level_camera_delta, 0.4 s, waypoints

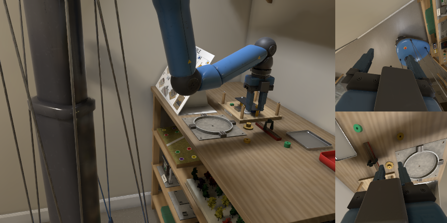R 345 392 996, 0 100 0, -98 0 -20, 38. L -478 393 1318, 0 100 0, 92 0 -40, 94. Base. Camera 1367, 1 39 92, 100 -4 0

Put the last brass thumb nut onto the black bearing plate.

R479516455499459500500 L500500500 B500500500
